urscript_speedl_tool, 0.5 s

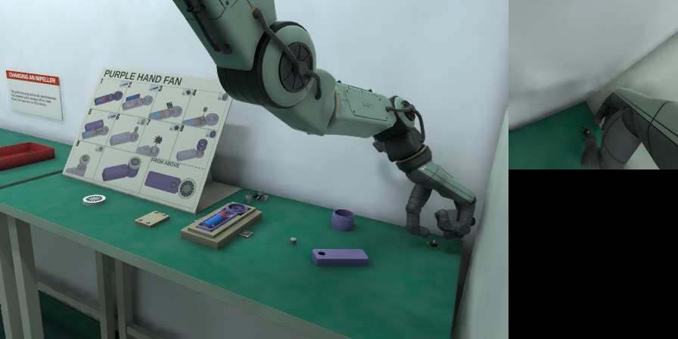R 379 350 716, -1 99 -14, 100 0 -6, 14, tips 22 33 129, 23 79 130, 8 53 90, -13 48 80. Camera 368, 2 30 95, 100 -5 0

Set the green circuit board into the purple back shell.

speedl(in_tool([0.006, 0.002, 0.033, 0.00, 0.00, 0.00]), a=5)
rq_move(223)
set_thumb([0.000, 0.000, 0.000])
set_index([0.000, 0.000, 0.000])
set_middle([0.000, 0.000, 0.000])
set_ring([0.000, 0.000, 0.000])
